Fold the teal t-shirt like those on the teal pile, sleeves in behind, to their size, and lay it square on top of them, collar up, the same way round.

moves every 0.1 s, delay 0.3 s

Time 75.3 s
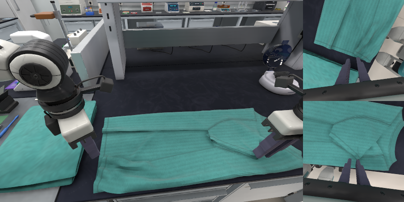C541 R580594307499600506600500510016e639531255 L462590303500600501564501424022e394505275 E497541

R461492516502500501500 L503500496501489500500
R460493516502500501500 L503500496501489500500e504493500
R461493516502500501500 L504500496501490500500e503492499
R460494515502500501500 L503501496501490499500
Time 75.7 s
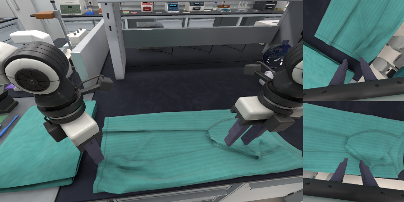C541 R563589314500600509600499510042e630520272 L463590301500600503577502436042e395503275 E497541

R460496514502500501500 L503501496501490499500
R460498514503500501500 L503501497501490500500
R460498514e467489524 L503501497501491500500
R458499513502499501500e464490523 L503501496501491499500
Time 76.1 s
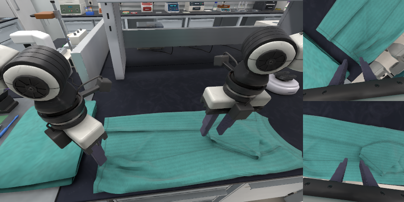C541 R543587321500599512600499509042e616514286 L465591299500600505587503451042e396501274 E497541

R457500513502499501500e462494522 L502501496501491499500
R454501514503500501500e459496521 L502501497501491499500
R452501515503500501500e456496519 L503501498501491499500
R451502514503500501500e454498516 L502501497500492500500
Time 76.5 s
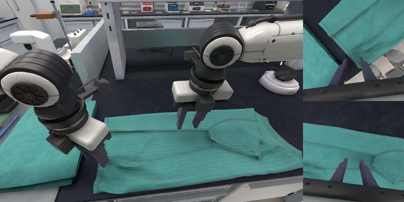C541 R525587326499599515599500510042e600510297 L466591297499600506593503464042e398500275 E497541

R451503513 L502501497500492500500
R451503513502500501500 L503501497501492499500
R452503513503500501500 L502502497501492499500
R454503512 L501502498501493499500
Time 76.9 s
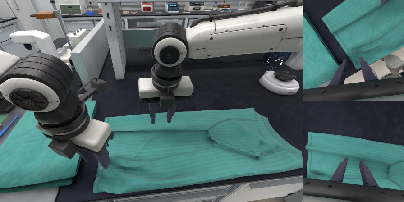C541 R506588332499598518600500510042e579509304 L467592296499600507597503475042e399498275 E497541

R456504511503500501500e457505502 L502502498501493499500
R460505510e460505499 L502502498501493499500
R464505509e464507498 L502502498500493500500
R469505508 L501502498500493500500
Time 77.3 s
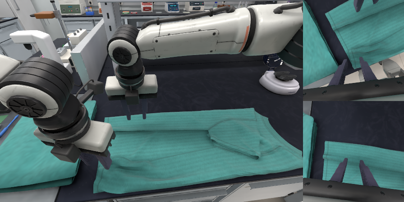C541 R485589336498598520600500509042e559512307 L468593295499600508599502486042e400498275 E497541

R474505506502499501500 L501504498501493499500
R479506505 L501506498501494499500
R482508504501500500500 L502507499501495499500
R484511504 L502508499500495499500
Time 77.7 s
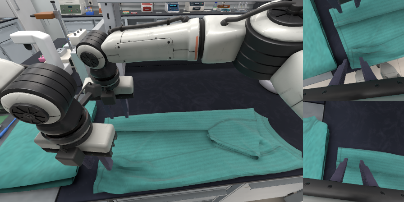C541 R471592339498598522600500510042e544516305 L468594294499600509600501497042e401497275 E497541

R486513503 L500509498500494500500e505499503
R489514502 L500510499501495500500e506499503
R492513500 L501509499501496499500e504500503
R496508501 L501506499500497499500e502501502
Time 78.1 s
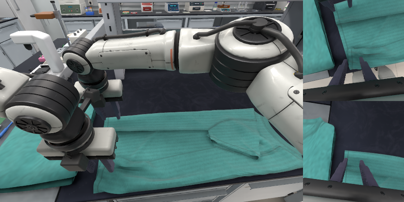C541 R463597341498598522600499510042e536521304 L469598294499599510600501507042e403497277 E497541

hold
hold
hold
hold
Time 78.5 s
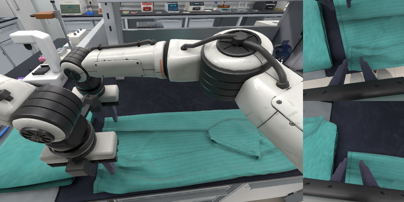C541 R461600341498597522600500510042e533523303 L469600293499599510599500510042e404497278 E497541

R500503500 L500502500
R501506501 L500506499
R501508501 L501508498
R501508502 L501509497
R501509502 L501510497
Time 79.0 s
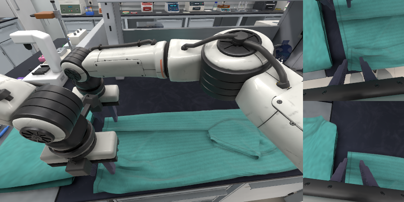C541 R461601341498597522600500510042e533524303 L469601293499599510599500510042e405497279 E497541

R501509502 L501510497
R501508501 L501508498
R501506501 L501506498
R501504501 L501504499
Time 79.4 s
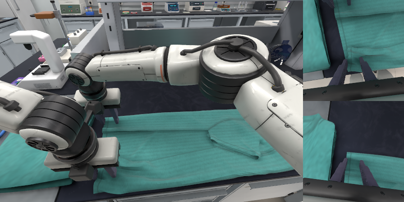C541 R462605342498597522600500510042e533526304 L470605292499599510600500510042e406499281 E497541

hold
hold
hold
R501502501500500500497 L500502499500500500497
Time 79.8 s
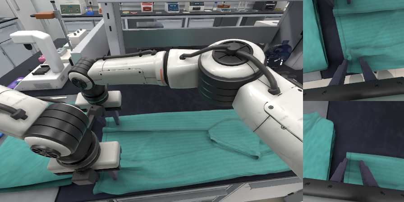C541 R462606342498597522600500510042e534527304 L470607292499599511599500510042e407500282 E497541

hold
L500502500
L500502500499500500497
L500502500499500501497
R500502500500500499497 L499502500500500501497
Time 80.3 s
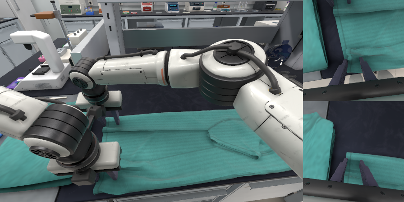C541 R462606342497597522600501510042e534527304 L470606292499599511599499510040e407499282 E497541

L499502500500500500497
R500502500500500500497 L499502500500500500497
L499502500500500500497
R500502500500500500497 L499502500500500500497
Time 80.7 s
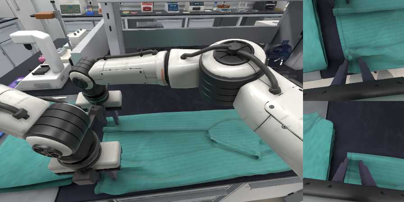C541 R462606342498597523600500510037e533527304 L470606292499599511599500510034e407499282 E497541

R500502500 L499502500500500500497
R500502500500500499497 L499502500500500501497
L500502500500500501497
R500502500500500500497 L500502500499500500497
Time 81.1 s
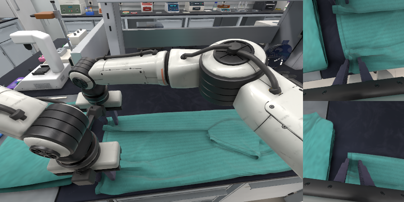C541 R462606342497597523600500510031e534527304 L470606292500599511599499510029e407500282 E497541

L499502500499500500497
R500502500500500500497
L499502500500500500497
R500502500500500500497
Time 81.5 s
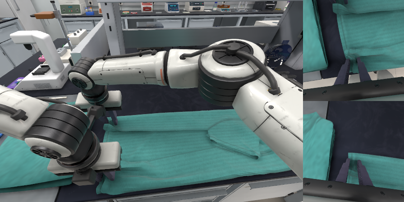C541 R462606342498597523600500510026e534527304 L470606292499599510599500510023e407500282 E497541

L499502500500500501497
R500502500499500500497
L500502500500500500497
R500502500500500499497
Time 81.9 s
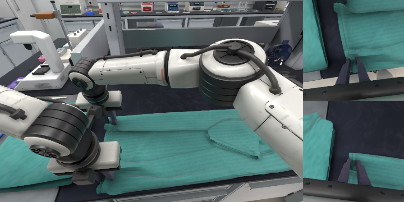C541 R462606342497597523600500510020e534527304 L470606292500599511599499510018e407500282 E497541

L499502500500500500497
R500502500500500500497
L499502500500500501497
R499502500500500500497
